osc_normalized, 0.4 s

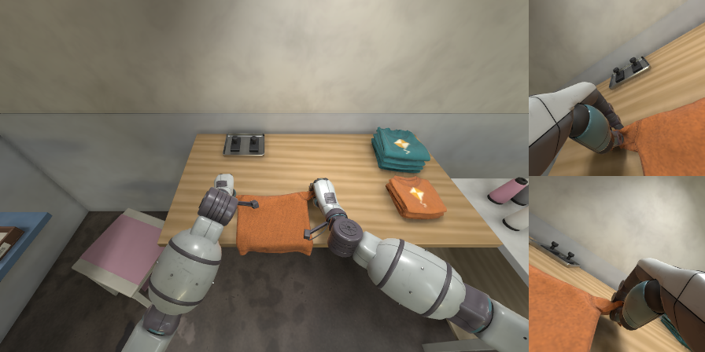R 683 -195 37, 67 3 -74, 74 3 67, 0, tips 21 50 153, 31 64 155, 6 62 155. L 658 135 32, 24 5 -97, -95 -21 -24, 0, tips 21 -50 153, 29 -68 155, 5 -65 154. Base. Head 0 48. Camera 190 0 672, 67 0 -74, 0 -100 0

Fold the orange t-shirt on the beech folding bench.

[0.043, -0.001, -0.002, 0.000, 0.000, 0.000, 1.00, 0.000, 0.000, 0.000, 0.000, 0.000, 0.000, 0.000, 0.000, 0.000, 0.036, 0.000, -0.003, 0.001, 0.008, 0.000, 1.00, 0.000, 0.000, 0.000, 0.000, 0.000, 0.000, 0.000, 0.000, 0.000, 0.000, 0.000, 0.000, 0.000, 0.000]
